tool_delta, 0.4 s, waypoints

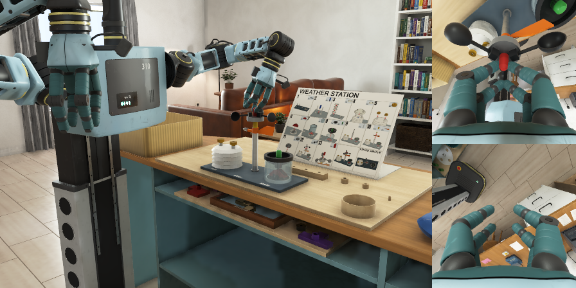R -220 105 613, 0 100 0, 7 0 -100, 30, tips 18 -23 131, 19 23 131, -19 22 131, -19 -23 131. L 113 183 1278, -44 90 -6, 24 5 -97, 8, tips 18 11 129, 19 -13 130, -19 -5 129, -19 5 129. Base. Camera 1292, 0 23 97, 100 2 0

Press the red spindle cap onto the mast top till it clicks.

R502500500500500500501t500499500i500501500m500500500r500500500 L500500499500499500492t500473483i500541468m500537468r500463468 B500500500
